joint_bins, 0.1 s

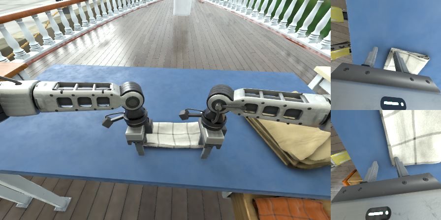R joints 74 38 -93 106 -98 81 -21, 379 -119 824, -12 5 -99, 99 0 -12, 46. L joints 79 33 -98 103 85 -78 -19, 382 93 824, -12 -5 -99, 99 0 -12, 46. Torso joints 393. Base. Head 2 45. Camera 121 3 1268, 71 3 -71, 4 -100 0

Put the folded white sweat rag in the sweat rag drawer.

130 129 129 131 129 130 130 107 130 129 129 132 129 126 130 106 128 128 128 128 128 128
